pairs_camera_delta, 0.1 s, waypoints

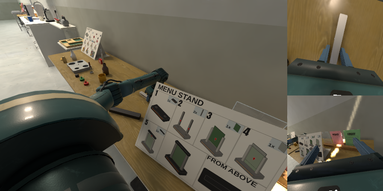R 428 303 -25, 28 -52 81, 96 21 -19, 110. L 43 20 821, -23 60 77, 76 -39 53, 34. Base. Head 50 37. Camera 524, 0 -80 -60

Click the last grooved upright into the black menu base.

L: position x=+0 y=+0 z=+0 rotation rx=-0.1 ry=-0.4 rz=-0.3 grip=-34 | base forward=+0 left=+0 turn_left=+0.0 | head pan=-0.3 tilt=+0.0
